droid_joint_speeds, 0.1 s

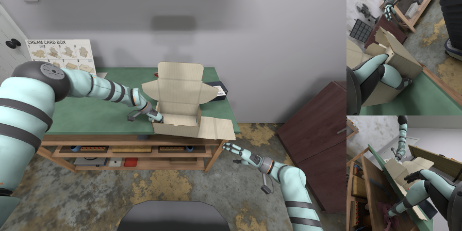R joints -12 22 12 107 122 -72 -64, 367 -253 838, 44 52 -73, 41 60 68, 81, tips 12 -10 103, 18 89 104, 3 90 106. L joints 100 35 -129 73 -15 37 71, 525 94 842, 8 7 -99, 10 99 8, 4, tips 13 -27 103, 18 -43 105, 4 -44 105. Torso joints 266. Base. Head 1 44. Camera 125 0 1390, 65 1 -76, 1 -100 0

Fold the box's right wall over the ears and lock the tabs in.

[0.22, -0.26, 0.17, -1.18, 0.73, -0.49, -0.95, 0.00, 0.000, 0.000, 0.000, 0.000, 0.000, 0.000, 0.000, 0.000, 0.000, 0.00, 0.00, 0.00, 0.00, 0.00, 0.00, 0.00, 1.00, 0.000, 0.000, 0.000, 0.000, 0.000, 0.000, 0.000, 0.000, 0.000, 0.000, 0.000, 0.000, 0.00, 0.00, 0.00]
